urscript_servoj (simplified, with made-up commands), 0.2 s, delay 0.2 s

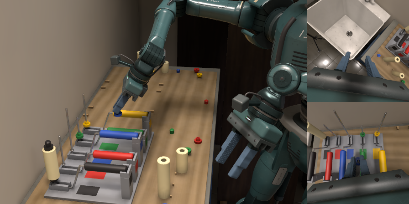R joints 101 38 -112 98 -117 69 88, 583 -208 177, 51 -18 -84, -33 -95 0, 13. L joints 129 69 -121 122 -102 67 55, 478 299 282, 54 0 -84, 0 -100 0, 44. Torso joints 476. Base. Camera 852 896 807, -29 -83 -48, -94 34 -2
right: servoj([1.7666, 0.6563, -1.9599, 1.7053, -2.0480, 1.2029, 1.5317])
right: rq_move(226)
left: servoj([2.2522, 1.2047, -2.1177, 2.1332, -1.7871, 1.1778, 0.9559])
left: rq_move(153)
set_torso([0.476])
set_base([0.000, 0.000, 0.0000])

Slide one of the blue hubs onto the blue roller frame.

right: servoj([1.7651, 0.5802, -1.8666, 1.3197, -1.8338, 1.0574, 0.9566])
right: rq_move(255)
set_base([0.000, 0.000, 0.0001])
